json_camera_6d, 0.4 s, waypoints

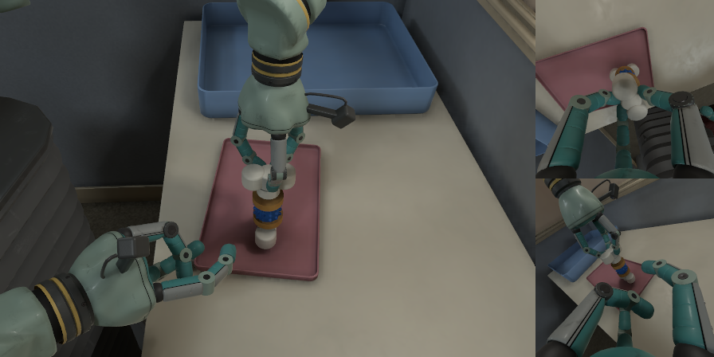R -74 68 522, 70 -31 65, 26 95 18, 50, tips 0 28 102, 31 18 147, -31 18 147. L 2 -12 637, -5 75 66, 16 66 -74, 20, tips 0 27 146, 10 -8 142, -10 -10 142. Camera 594, 3 -70 -72
{"right": {"position": [-0.074, 0.068, 0.522], "rotation": [0.670, -0.041, -0.741, 0.257, 0.949, 0.180], "gripper": 0.050, "thumb": [0.000, 0.028, 0.102], "index": [0.031, 0.018, 0.147], "middle": [-0.031, 0.018, 0.147]}, "left": {"position": [0.002, -0.012, 0.637], "rotation": [0.985, -0.068, 0.156, 0.162, 0.656, -0.737], "gripper": 0.020, "thumb": [0.000, 0.027, 0.146], "index": [0.010, -0.008, 0.142], "middle": [-0.010, -0.010, 0.142]}}

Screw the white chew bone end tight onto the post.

{"right": {"position": [-0.082, 0.065, 0.573], "rotation": [0.712, 0.278, -0.644, -0.059, 0.939, 0.340], "gripper": 0.050, "thumb": [0.000, 0.029, 0.102], "index": [0.031, 0.018, 0.147], "middle": [-0.031, 0.018, 0.147]}, "left": {"position": [-0.005, -0.014, 0.639], "rotation": [0.391, -0.624, 0.677, 0.920, 0.240, -0.310], "gripper": 0.005, "thumb": [0.000, -0.001, 0.131], "index": [0.014, 0.007, 0.139], "middle": [-0.011, 0.010, 0.136]}}
